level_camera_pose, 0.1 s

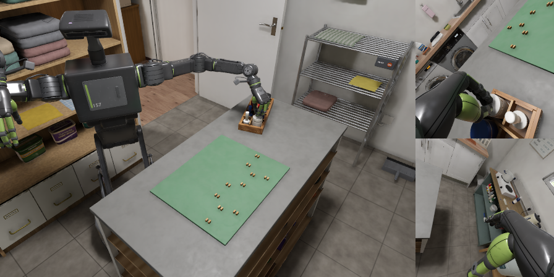R -594 527 703, 0 100 0, 34 0 -94, 96, tips 15 -12 123, 21 106 124, 4 106 125, -13 107 122, -28 104 102. L 260 809 1235, 1 100 -1, -55 1 83, 1, tips 15 -36 124, 24 -51 126, 7 -53 125, -10 -40 66, -21 -39 59. Base. Camera 908, 0 62 78, 100 0 0
R351632426500600500534500406096t500500500i500500500m500500500r500500500l500500500 L565702559501600499445501583001t500500500i500500500m500500500r500500500l500500500 B500500500

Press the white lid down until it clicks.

L565703559501600499445501583000t500496500m500502499l501500499
